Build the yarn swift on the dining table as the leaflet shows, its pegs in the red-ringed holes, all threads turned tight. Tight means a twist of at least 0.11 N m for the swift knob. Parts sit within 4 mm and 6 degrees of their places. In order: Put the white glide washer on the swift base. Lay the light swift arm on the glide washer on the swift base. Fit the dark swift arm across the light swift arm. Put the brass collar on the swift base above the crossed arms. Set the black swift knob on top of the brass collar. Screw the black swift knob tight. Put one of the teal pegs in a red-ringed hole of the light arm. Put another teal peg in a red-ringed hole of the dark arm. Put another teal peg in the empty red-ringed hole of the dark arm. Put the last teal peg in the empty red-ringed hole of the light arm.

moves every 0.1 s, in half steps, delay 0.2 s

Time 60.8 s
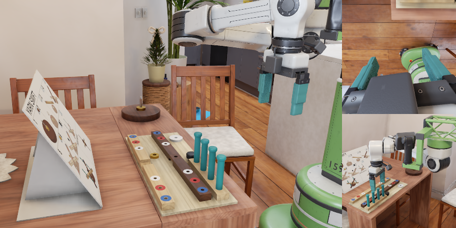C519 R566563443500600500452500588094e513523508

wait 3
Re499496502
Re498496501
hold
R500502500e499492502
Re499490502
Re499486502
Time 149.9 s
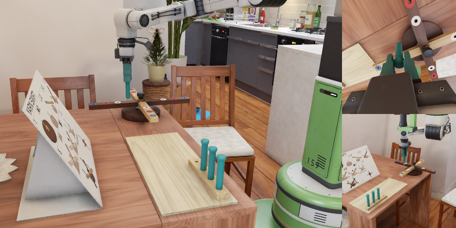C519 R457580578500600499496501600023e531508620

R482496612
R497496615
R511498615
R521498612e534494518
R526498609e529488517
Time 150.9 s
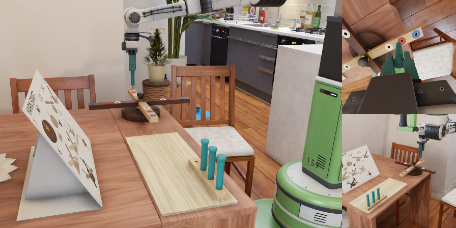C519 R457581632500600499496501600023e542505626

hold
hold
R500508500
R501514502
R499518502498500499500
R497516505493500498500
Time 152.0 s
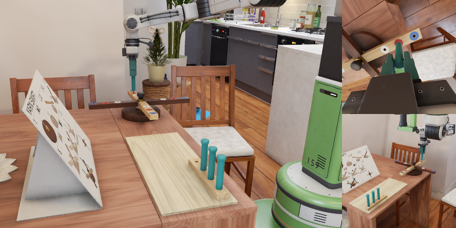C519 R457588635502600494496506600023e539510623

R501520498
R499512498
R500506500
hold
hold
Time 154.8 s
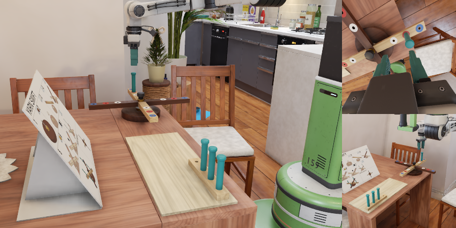C519 R461573624500600500496499600041e545501628

R530510393e502510499
R529510391e498506499
R528510392e488510495
R529510391e481516490
R530510393e479518489
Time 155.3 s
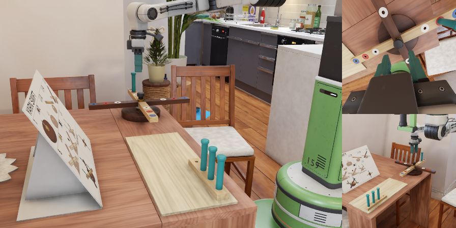C519 R468575595500600500496500600040e547503628

R530510393e472514487
R532510394
R534510394
R535510396
R537510395
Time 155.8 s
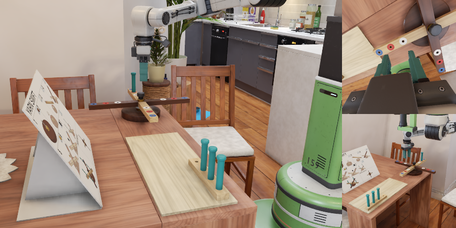C519 R476577567500600500496500600040e540507625

R539510395e452526467
R541510396e446522460
R542510398
R544510398
R544510400
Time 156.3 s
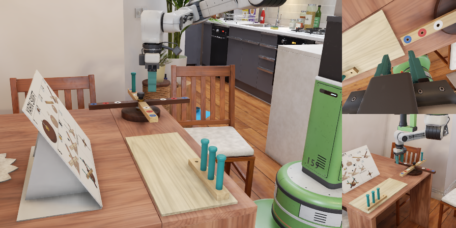C519 R486580540500600500496500600040e528514617

R546510399
R550510400e444532428
R551510402e444530421
R553510401e449532416
R553510401e453536409
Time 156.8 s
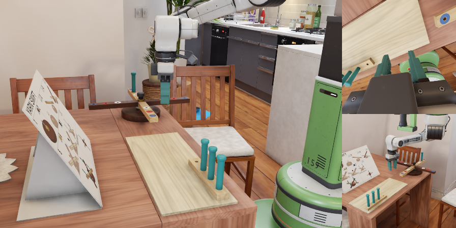C519 R498583514500600500496500600040e513523600

R555508403e459534405
R556510405
R556508405
R556510405
R556510407e484526392
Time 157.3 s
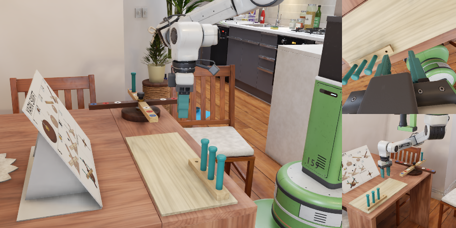C519 R512586488500600500496500600040e501531576

R553508412e490520397
R541506429e493512417
R531504451e491496442
R514502476e492488471
hold
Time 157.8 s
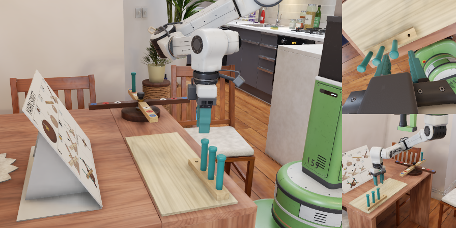C519 R525588467500600501496499600040e497538549

R500500500
hold
hold
R498516501
R498532501
R500542500
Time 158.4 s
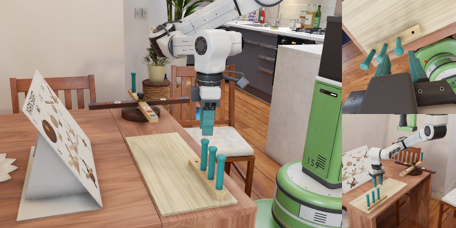C519 R526588465500600500496500600040e496536545

R500540500
R500534500
R500526500
hold
R500504500
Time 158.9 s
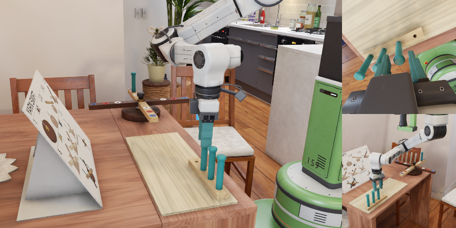C519 R526597465500600500496500600040e499541546

hold
R500500500500500500475
hold
hold
hold
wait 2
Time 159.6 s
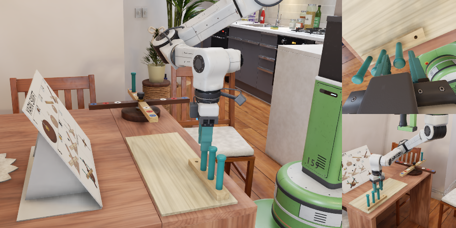C519 R526599465500600500496500600038e499541546

hold
hold
hold
R501498502500500500491
hold
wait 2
